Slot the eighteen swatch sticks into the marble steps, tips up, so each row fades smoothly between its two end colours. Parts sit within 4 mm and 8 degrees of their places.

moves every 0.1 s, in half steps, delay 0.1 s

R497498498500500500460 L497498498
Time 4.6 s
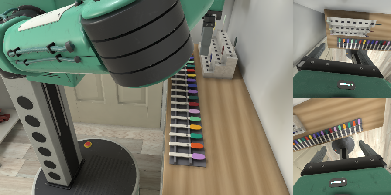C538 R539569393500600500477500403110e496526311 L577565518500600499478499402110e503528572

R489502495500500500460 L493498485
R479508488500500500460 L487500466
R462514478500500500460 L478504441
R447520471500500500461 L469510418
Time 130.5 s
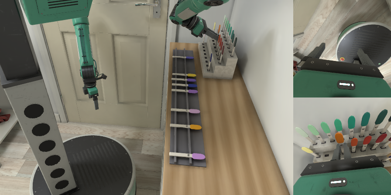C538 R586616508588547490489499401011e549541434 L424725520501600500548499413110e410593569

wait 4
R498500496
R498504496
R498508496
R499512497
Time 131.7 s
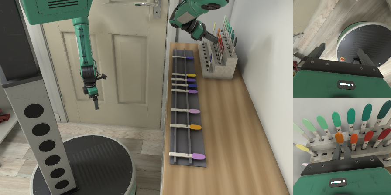C538 R586620507588547490489499401011e548545435 L424725520501600500548499413110e410593569

hold
hold
R499498497
hold
R499498497500500500516
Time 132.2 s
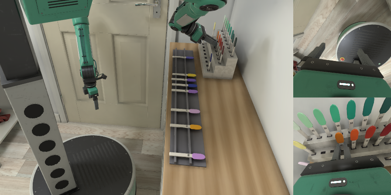C538 R586623507588547490489499401011e547546436 L424725520501600500548499413110e410593569

hold
hold
hold
R494496498501500503500
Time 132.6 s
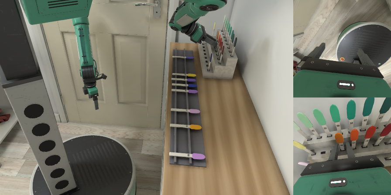C538 R586623507588547490489499401027e547546436 L424725520501600500548499413110e410593569

R478490500500500510500
R460480501502500518500
R433476505505500525500
R413476503504500529500e510486490
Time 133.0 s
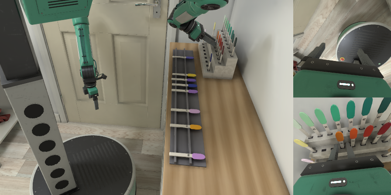C538 R584622508585551490489499401027e548544435 L424725520501600500548499413110e410593569

R403482486503500531500e512488479
R406490464503500531500e516494463
R424500430503502531500e522500433
R443506407503502531500e527500409
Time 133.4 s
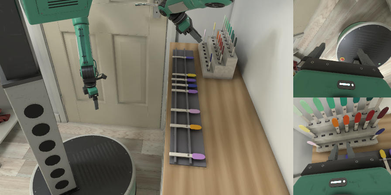C538 R563618506571570492489499401027e551542429 L424725520501600500548499413110e410593569

R458508393503500531500e525500391
R463510389504500532500e520498383
R467510387504502532500e514494378
R468512388503502531500e506494375
